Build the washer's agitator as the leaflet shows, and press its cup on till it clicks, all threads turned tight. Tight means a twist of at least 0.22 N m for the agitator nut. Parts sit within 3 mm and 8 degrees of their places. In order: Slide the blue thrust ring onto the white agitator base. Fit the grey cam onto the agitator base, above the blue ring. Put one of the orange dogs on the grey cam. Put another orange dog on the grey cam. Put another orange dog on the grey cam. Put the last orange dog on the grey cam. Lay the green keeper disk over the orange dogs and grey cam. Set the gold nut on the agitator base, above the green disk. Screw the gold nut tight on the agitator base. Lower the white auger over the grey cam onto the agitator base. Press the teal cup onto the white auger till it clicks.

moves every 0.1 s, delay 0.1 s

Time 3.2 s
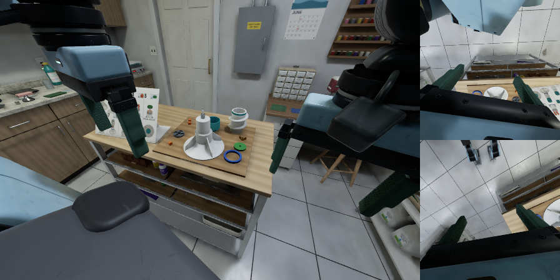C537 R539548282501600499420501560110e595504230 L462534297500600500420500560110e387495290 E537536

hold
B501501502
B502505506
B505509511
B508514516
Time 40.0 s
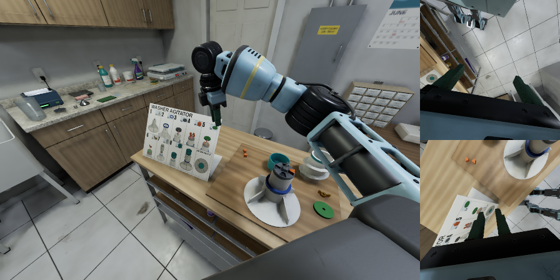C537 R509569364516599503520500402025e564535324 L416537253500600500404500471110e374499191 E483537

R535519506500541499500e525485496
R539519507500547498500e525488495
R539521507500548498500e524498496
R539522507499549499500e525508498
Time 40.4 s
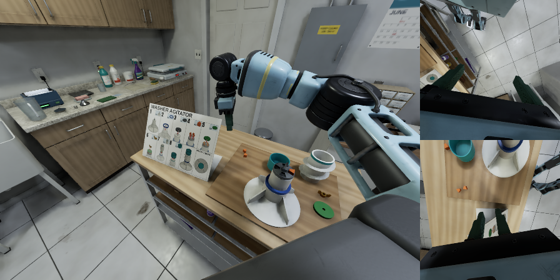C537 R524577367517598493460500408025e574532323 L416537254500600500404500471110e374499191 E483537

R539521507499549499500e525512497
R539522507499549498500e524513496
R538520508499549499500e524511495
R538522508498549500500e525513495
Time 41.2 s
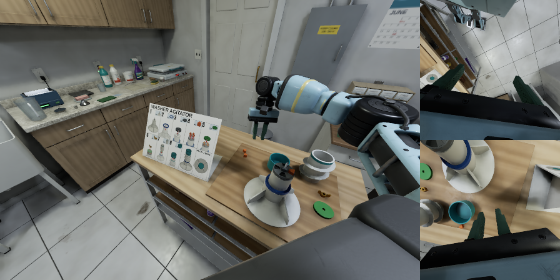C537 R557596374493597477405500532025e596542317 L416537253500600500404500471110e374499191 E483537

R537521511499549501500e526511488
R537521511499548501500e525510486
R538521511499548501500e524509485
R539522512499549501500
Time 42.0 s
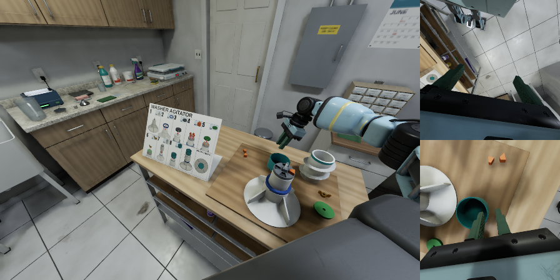C537 R589614384472596508527500596025e616550304 L416537253500600500404500471110e374499191 E483537

R516512506500525501500e507500493
R514518505501513500500
R514524504
R509527502500500500500
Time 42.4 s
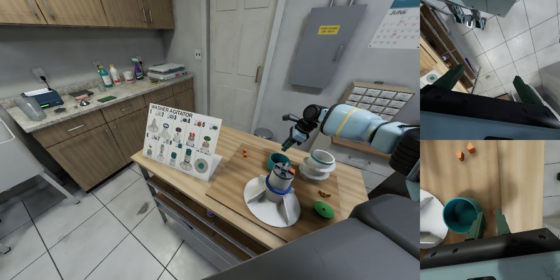C537 R595621386474596513543500590025e617552303 L416537253500600500404500471110e374499191 E483537

R503522501
R500512500
R500504499
hold
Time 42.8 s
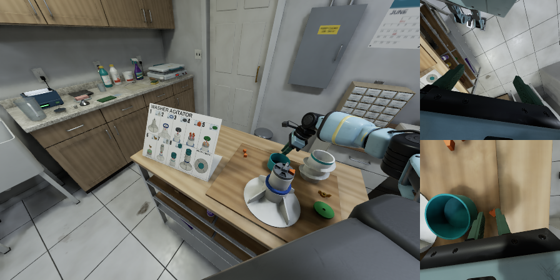C537 R595627386473596513543500590025e616555304 L416537253500600500404500471110e374499191 E483537

hold
R500508502
R500516503
R499518502
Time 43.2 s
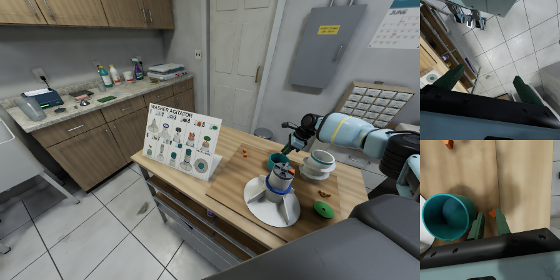C537 R595630386473596513543500590025e615557305 L416537253500600500404500471110e374499191 E483537

R500515501
R500509500
hold
hold
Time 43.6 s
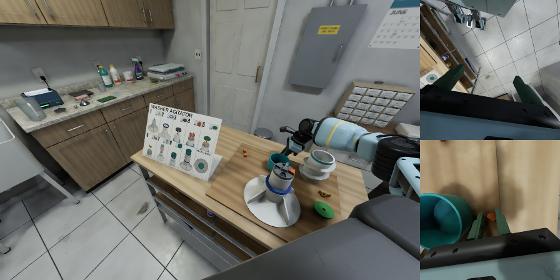C537 R595635387473596513543500590025e613559306 L416537253500600500404500471110e374499191 E483537

R500500500500500500487
hold
hold
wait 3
R500488500500500500490
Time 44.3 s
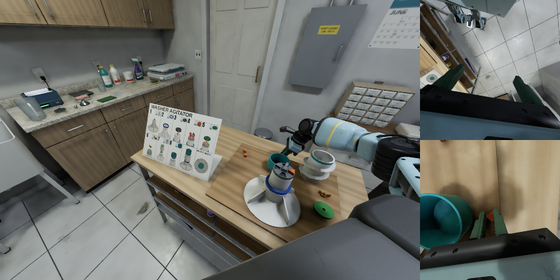C537 R595635387473596513543500590018e613559306 L416537253500600500404500471110e374499191 E483537

R500474500
R500457500
R499446499499500500500e508477495
R496440496e508474494
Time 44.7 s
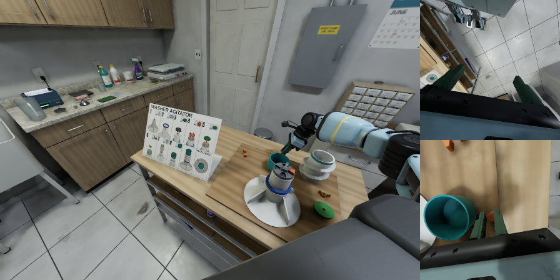C537 R595617387474596513543500590018e617552303 L416537253500600500404500471110e374499191 E483537

R492441489499498500500
R486446476500491500500
R479456463500482500500
R473466454500475501500
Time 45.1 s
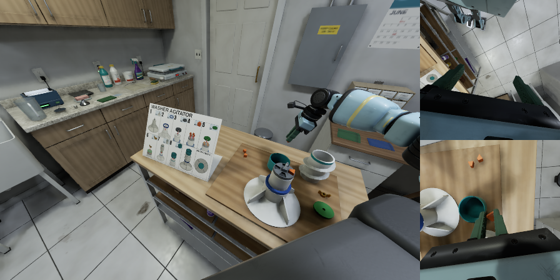C537 R591597379473596510534499594018e623544296 L416537254500600500404500471110e374499191 E483537

R469474449499471501500
R469478447499471500500
R468479446499473500500
R468479445499473501500
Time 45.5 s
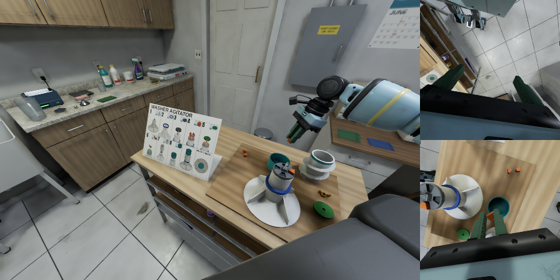C537 R576584354471596498489499599018e629543289 L416537253500600500404500471110e374499191 E483537

R469480446499473501500
R471481450499472500500
R474484455499471500500e499492501
R478491463499477501500
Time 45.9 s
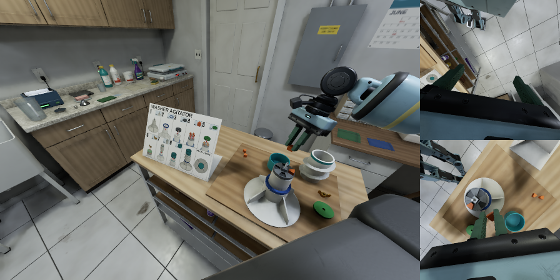C537 R565576335474596487455500589018e631542287 L416537253500600500404500471110e374499191 E483537

R483500471499486501500
R488513480499493500500
R492523487
R495526493
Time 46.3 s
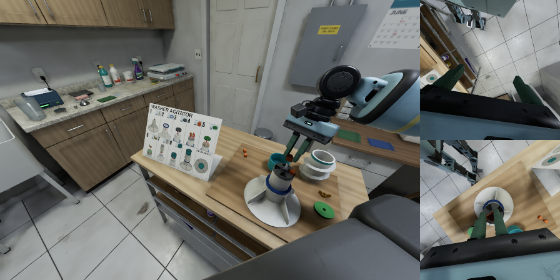C537 R559580323477596482439501579018e631542286 L416537253500600500404500471110e374499191 E483537

R498523497
R500513500
hold
R500500500
